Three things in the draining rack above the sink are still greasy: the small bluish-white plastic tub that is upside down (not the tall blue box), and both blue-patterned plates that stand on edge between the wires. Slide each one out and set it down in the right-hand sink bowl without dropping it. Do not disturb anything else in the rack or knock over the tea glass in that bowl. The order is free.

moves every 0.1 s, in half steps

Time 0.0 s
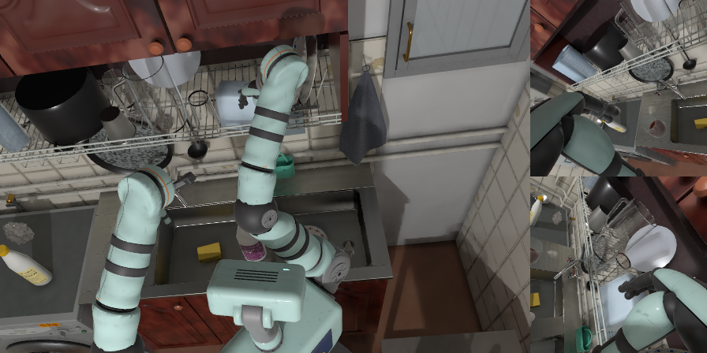C555 R468696427500600500427500569080t513490603i518589604m503590605e467700363 L413696368500600500573500431081t513510603i518411604m503411605e407696295

R502496498 L500498498
R516494500499502490500t500506501i500494501m500494500
R541492503497504474500t500511501i500489501m500488500
R559490504495506466500t500511501i500488501m500488500
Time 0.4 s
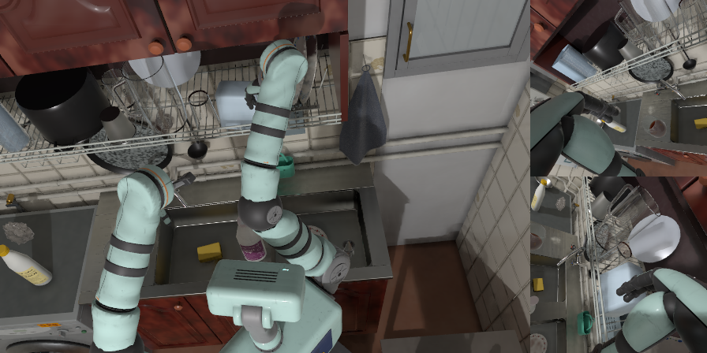C555 R474695427513599498429510570071t513497605i518580606m503582605e469699364 L413696368500600500573500431081t513510603i518411604m503411605e407696295

R563490506495506462500t500512500i500489500m500488500
R563490506495506462500t500511500i500489500m500488500 L504496497
R561490506497506462500t500512500i500489500m500488500
R561490506497506462500t500512500i500489500m500488500
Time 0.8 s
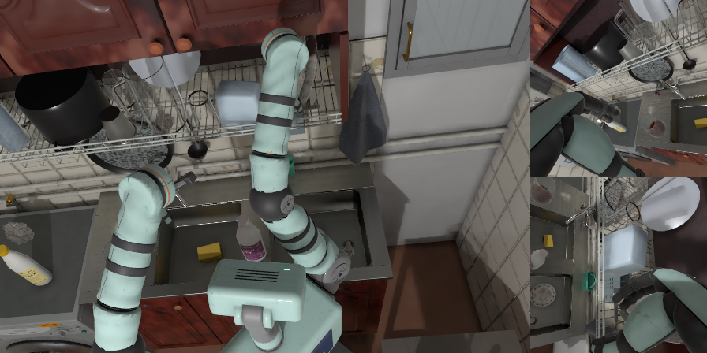C555 R489694429539592493439532572044t513510605i518567606m503567605e475697368 L414696368500600500573500431081t513510603i518411604m503411605e408696295

R561490504495506462500t500511500i500488500m500488500
R559490504495506460500t500510500i500489500m500489500
R559492506495506460500t500509500i500494500m500495500
R561492506495506462500t500503500i500496500m500496500e483508524
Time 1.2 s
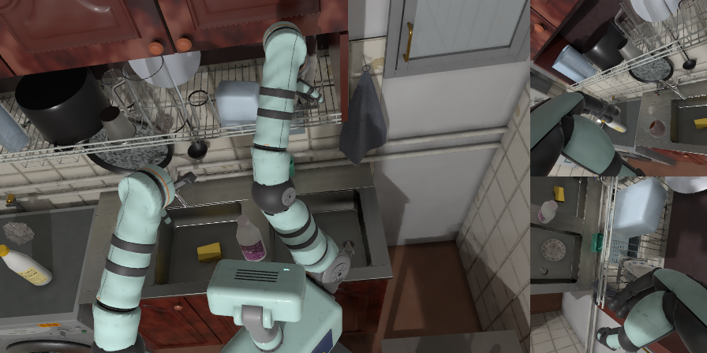C555 R504692430563577487454550573021t513522605i518556606m503556605e476697372 L413696368500600500573500431081t513510603i518411604m503411605e408696295

R561492506495506462500t500501500m500499500e473514528
R561492506495506460500t500504499i500495499m500497499e471516526
R561492504495504460500t500502500i500499500m500499500
R559492504495504460500t500502500
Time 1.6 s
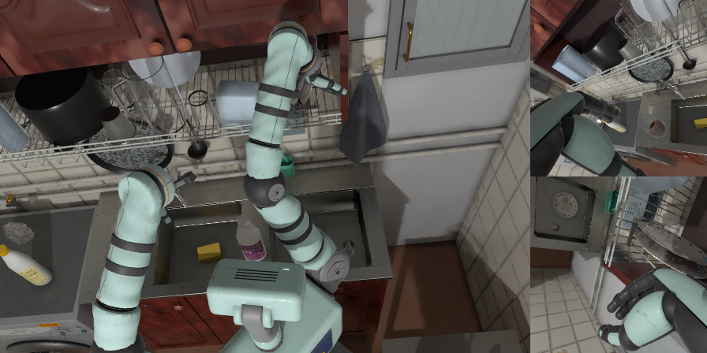C555 R518690432581555481473564572016t513524604i518553605m503554605e472699378 L413696368500600500573500431081t513510603i518411604m503411605e408696295

R559492504497506460500
R557494504497504462500i500501500
R555494505495502462500
R553496503493502461500
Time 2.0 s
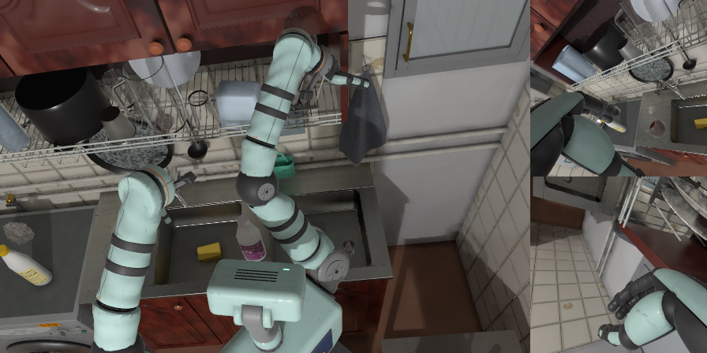C555 R531688433593529477495572569017t513524605i518554606m503554605e467702380 L413696368500600500573500431081t513510603i518411604m503411605e408696295

R551496503493502461500e476514505 L499498496
R549496503493502461500e478514505
R547498504493500463500e477516507
R543498502491500463500e475516509
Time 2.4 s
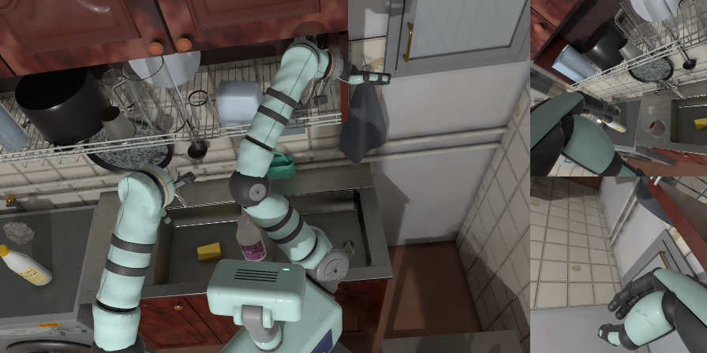C555 R542687435597500475517575564017t513524605i518554606m503554605e462705382 L413696368500600500573500431081t513510603i518411604m503411605e408696295

R541498503491500463500
R538500501489498463500
R536502501489496463500
R532500500487496463500
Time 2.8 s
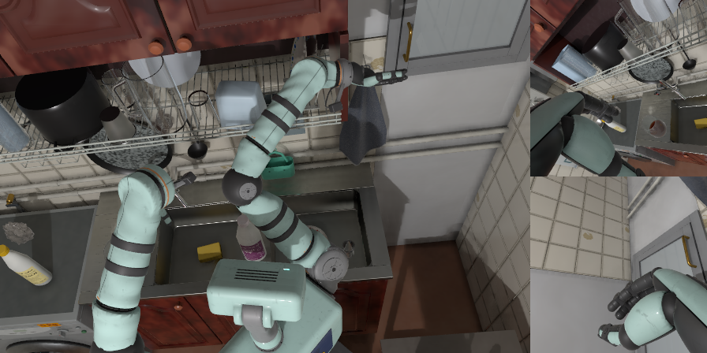C555 R551687436593471477536573558017t513524605i518554606m503554605e457709385 L413696368500600500573500431081t513510603i518411604m503411605e407696295

R528500500487496463500
R526502500485496464500
R522502499485496466500
R518502498484494468500
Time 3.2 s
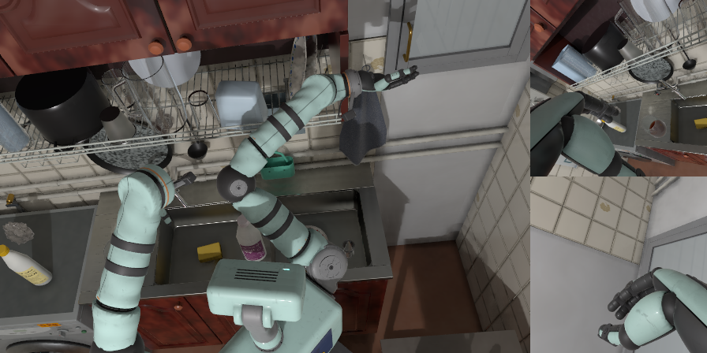C555 R556686437583446485554567551017t513524605i518554606m503554605e453716392 L413696368500600500573500431081t513510603i518411604m503411605e407696295

R514504496481494466500
R510504497481494466500
R506502497480494468500
R504502497478494471500
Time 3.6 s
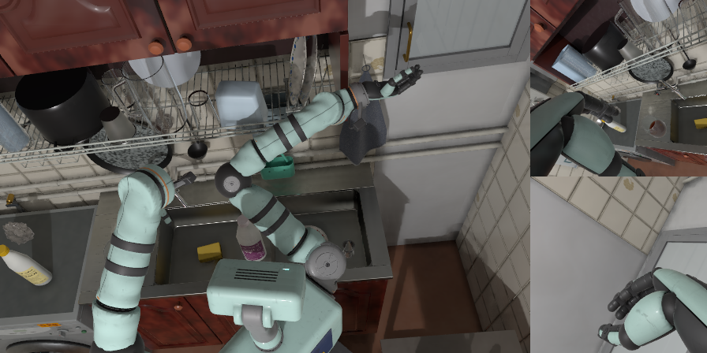C555 R557687438567426499567560544017t513524605i518554606m503554605e449726401 L413696368500600500573500431081t513510603i518411604m503411605e407696295

R499504496478492471500
R497504494478492471500
R497502494478492471500e508564557
R497502494476492471500
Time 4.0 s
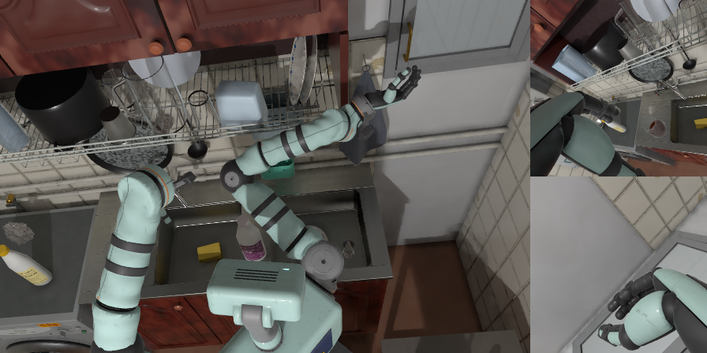C555 R556688438549414517577551539017t513524605i518554606m503554605e448738412 L413696368500600500573500431081t513510603i518411604m503411605e407696295

R495502497474492471500
R497500494474492473500
R497500492474492473500
R497500492474490473500
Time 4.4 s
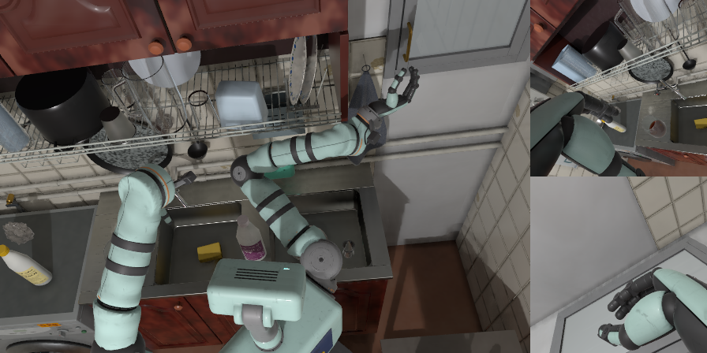C555 R554689439529412537584542534017t513524605i518554606m503554605e453746421 L413696368500600500573500431081t513510603i518411604m503411605e408696295

R497498492472490475500
R497498492471490478500
R497498494469490480500
R497496492467490482500e524462497
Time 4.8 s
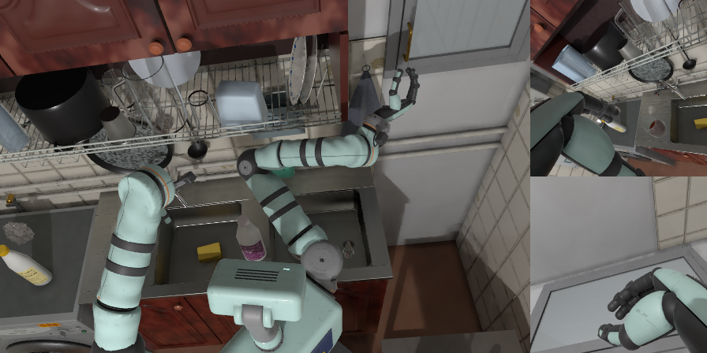C555 R553690439512419558588536532017t513524605i518554606m503554605e458742423 L413696368500600500573500431081t513510603i518411604m503411605e408696295

R499494492466490486500e523456491
R499494492464490491500
R495494493463492495500
R487494496463494497500
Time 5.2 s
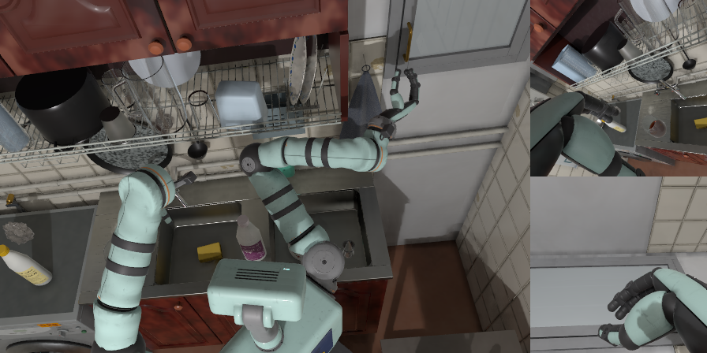C555 R552690439504438578588539527017t513524605i518554606m503554605e462732419 L414696368500600500573500431081t513510603i518411604m503411605e408696295

R478496503463496497500
R465498509463500495500
R452500517463502493500
R437504527462502491500
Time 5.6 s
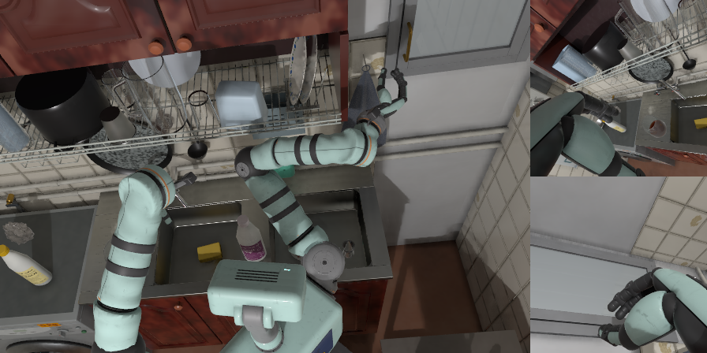C555 R544691443502462593590542515017t513524605i518554606m503554605e459732417 L414696367500600500573500431081t513510603i518411604m503411605e408696295

R422508533464504489500e463552507
R412510536466506484500
R408512539466506484500
R410514534466508488500
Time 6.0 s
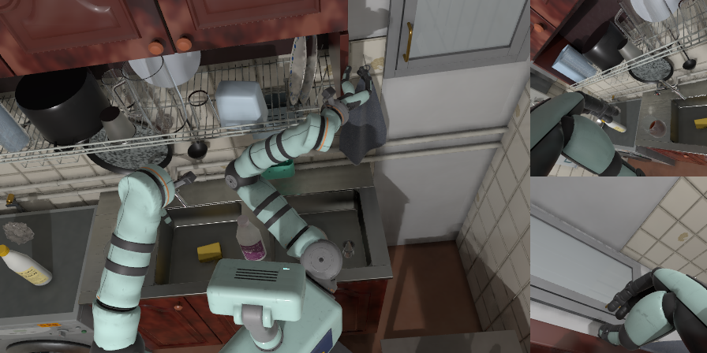C555 R524695452504488599594534500017t513524605i518554606m503554605e450744417 L413696368500600500573500431081t513510603i518411604m503411605e407696295

R415514528468508490500
R420514521471506492500
R425514514471506494500e476528485
R426518518471506496500e478526485
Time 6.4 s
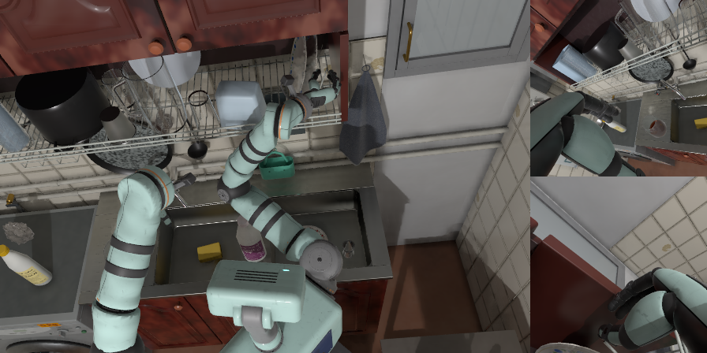C555 R507700457510510599595527487017t513524605i518554606m503554605e443753414 L413696367500600500573500431081t513510603i518411604m503411605e408696295

R427520516471508498500
R447512509478506499500
R476502501
hold
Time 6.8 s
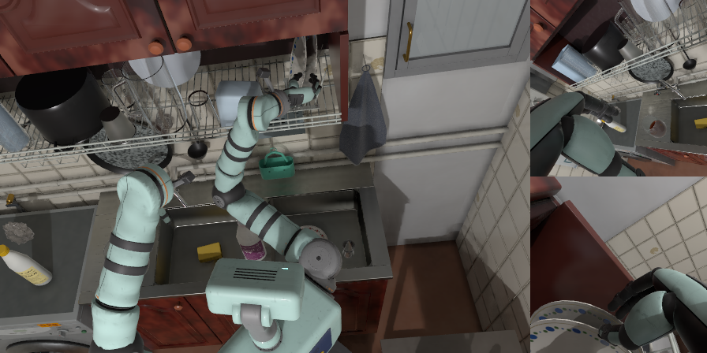C555 R497703460514523596595525480017t513524605i518554606m503554605e440755411 L413696368500600500573500431081t513510603i518411604m503411605e408696295

R505496493
hold
hold
hold
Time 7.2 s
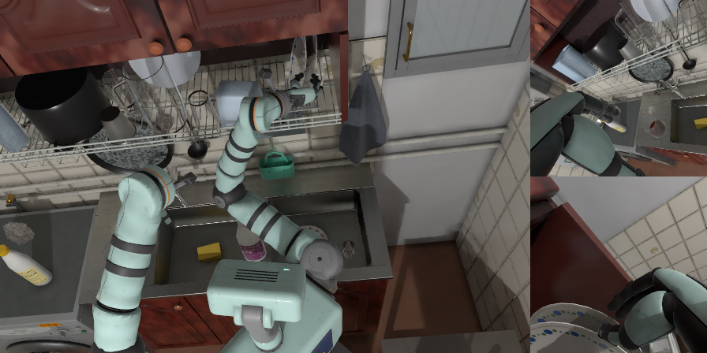C555 R498703459514523596595525481017t513524605i518554606m503554605e440755411 L414696367500600500573500431081t513510603i518411604m503411605e408696295

R500496498
hold
hold
hold
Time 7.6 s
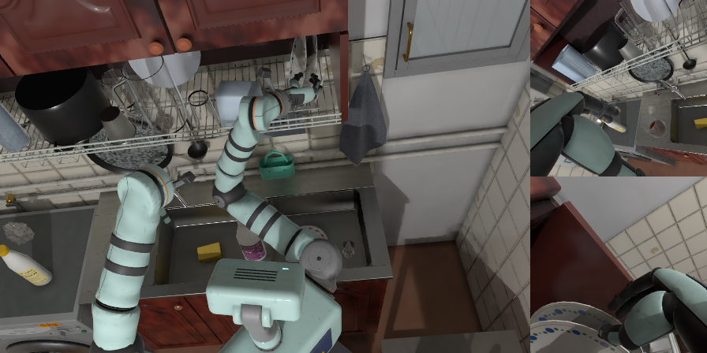C555 R498703459514523596595525481017t513524605i518554606m503554605e440755411 L413696368500600500573500431081t513510603i518411604m503411605e408696295

R498502512508502501500
R492510531512504500500
R493510535510504501500
R496506533
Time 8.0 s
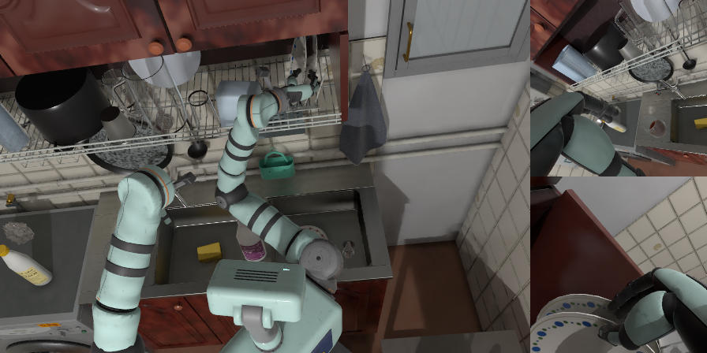C555 R497705466516516597594526480017t513524605i518554606m503554605e440759413 L413696368500600500573500431081t513510603i518411604m503411605e408696295

R500502528
R503500524
R505502525
R506502527
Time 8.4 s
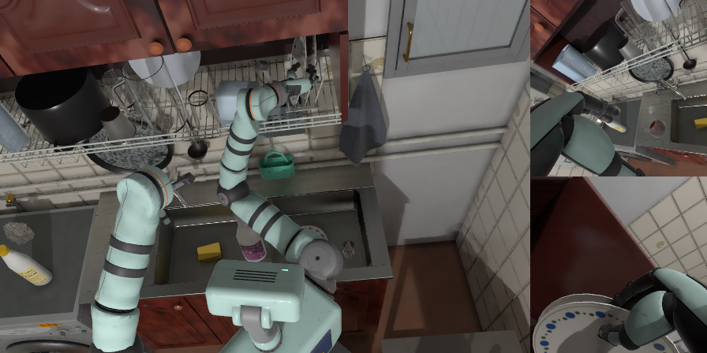C555 R497706472516516597594526480017t513524605i518554606m504554605e442760415 L413696367500600500573500431081t513510603i518411604m503411605e408696295

R504500516
hold
R499496496
hold
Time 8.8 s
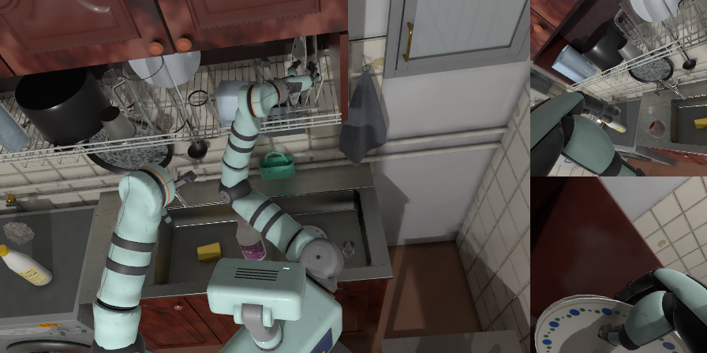C555 R497706474516516597594526480017t513524605i518554606m503554605e442760416 L413696368500600500573500431081t513510603i518411604m503411605e408696295

Rt500503500i500496500m500497500
Rt500506500i500494500m500495500
Ri500494500m500495500
Rt500505500i500494500m500494500
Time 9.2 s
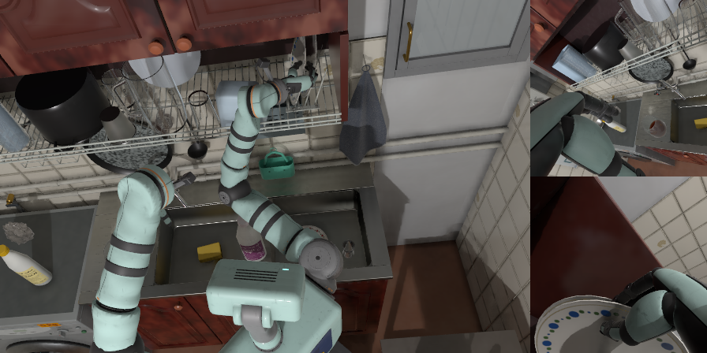C555 R497706474516516597594527480007t513529605i518549606m503550606e442760416 L413696368500600500573500431081t513510603i518411604m503411605e408696295

Rt500505500i500494500m500500499
Rt500505500i500494500m500502500
Rt500506498i500495498m500497499
Rt502515494i499490495m500493498
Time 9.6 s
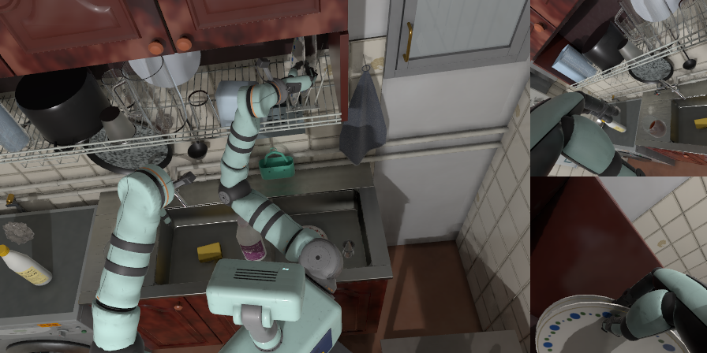C555 R497706474516516597594526480001t513533605i518543606m503548605e442760416 L413696368500600500573500431081t513510603i518411604m503411605e408696295

R503496494t502517492i499489494m500491497
R504486487t503521490i499489493
R505472479t504522489i499488493m501493497
R507466465t505524488i497487493m501492496
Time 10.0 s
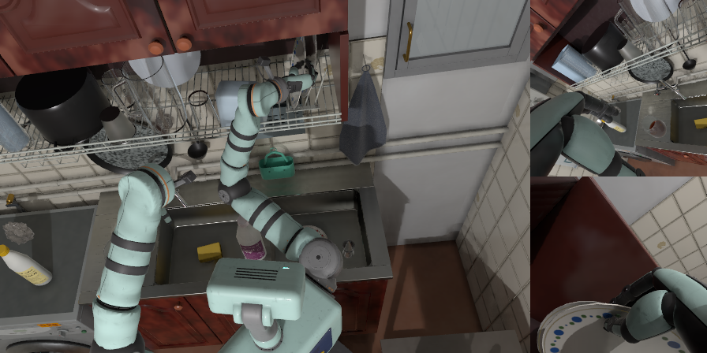C555 R498703472516517597594526480000t511534604i517542604m503547605e442758415 L413696368500600500573500431081t513510603i518411604m503411605e408696295

R507464451t506526486i497485492m501490495
R507452451t508528484i500481489m500489494
R509442460
R512436470m501487494
